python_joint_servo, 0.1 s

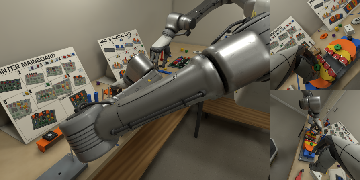R joints 84 82 -97 136 84 -30 1, 499 -199 182, 0 0 -100, 34 94 0, 34, tips 14 25 134, 25 76 135, 7 76 135, -11 44 71. L joints 49 42 -73 128 22 -86 82, 540 62 82, -1 -1 -100, -98 19 1, 26, tips 15 -30 134, 26 -72 135, 7 -72 135, -11 -44 71. Torso joints 736. Base. Camera 98 682 533, 47 -76 -45, -85 -53 0
right.servo_j([1.467, 1.433, -1.692, 2.375, 1.469, -0.524, 0.014])
right.gripper.move(0.034)
right.move_thumb(0.014, 0.025, 0.134)
right.move_index(0.025, 0.076, 0.135)
right.move_middle(0.007, 0.076, 0.135)
right.move_ring(-0.011, 0.044, 0.071)
left.servo_j([0.862, 0.737, -1.272, 2.232, 0.388, -1.494, 1.425])
left.gripper.move(0.026)
left.move_thumb(0.015, -0.030, 0.134)
left.move_index(0.026, -0.072, 0.135)
left.move_middle(0.007, -0.072, 0.135)
left.move_ring(-0.011, -0.044, 0.071)
torso.move(0.736)
base.move(0.000, 0.000, 0.000)

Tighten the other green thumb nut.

right.servo_j([1.467, 1.433, -1.692, 2.376, 1.467, -0.524, 0.016])
right.move_thumb(0.015, 0.025, 0.133)
right.move_index(0.025, 0.076, 0.136)
right.move_middle(0.006, 0.076, 0.135)
left.servo_j([0.855, 0.700, -1.276, 2.224, 0.350, -1.578, 1.493])
left.gripper.move(0.019)
left.move_thumb(0.016, -0.034, 0.134)
left.move_index(0.026, -0.068, 0.135)
left.move_middle(0.007, -0.067, 0.135)
